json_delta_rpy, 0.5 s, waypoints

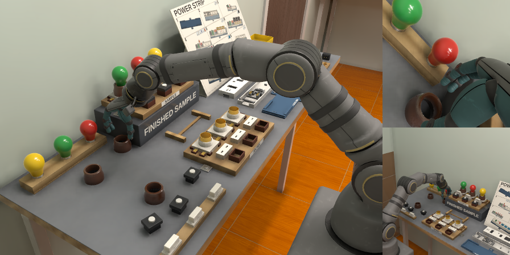R 664 71 54, 0 0 -100, 100 0 0, 54, tips 13 6 105, 20 72 105, 5 73 105. Base. Camera 92 645 578, 44 -71 -54, -85 -52 0

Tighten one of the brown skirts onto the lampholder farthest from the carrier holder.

{"arm": {"position": {"x": -0.7, "y": -0.7, "z": -7.8}, "rotation": {"roll": 0.0, "pitch": -0.1, "yaw": 0.0}, "thumb": {"thumb_x": 0.1, "thumb_y": 0.6, "thumb_z": -0.1}, "index": {"index_x": -0.7, "index_y": -0.2, "index_z": 0.0}, "middle": {"middle_x": 0.0, "middle_y": -0.2, "middle_z": 0.0}}, "base": {"forward": 0.1, "left": 0.0, "turn_left": 0.0}}
